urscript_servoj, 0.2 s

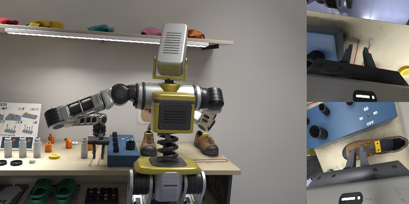R joints 53 14 -50 90 63 -92 -27, 470 15 163, 4 42 -90, 100 -10 0, 12. L joints -15 68 -13 132 55 -84 -143, 260 315 45, 0 0 -100, 10 99 0, 32. Torso joints 455. Base. Camera -1253 268 554, 98 -15 -13, -15 -99 6
servoj([0.9299, 0.2503, -0.8649, 1.5787, 1.1020, -1.6066, -0.4743]) # right
rq_move(227) # right
servoj([-0.2591, 1.1953, -0.2261, 2.2987, 0.9635, -1.4699, -2.4899]) # left
rq_move(180) # left
set_torso([0.455])
set_base([0.000, 0.000, 0.0000])

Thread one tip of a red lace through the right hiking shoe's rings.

servoj([-0.2572, 1.1693, -0.2539, 2.2714, 0.9294, -1.4554, -2.4873]) # left
rq_move(215) # left
set_base([0.000, 0.000, -0.0002])
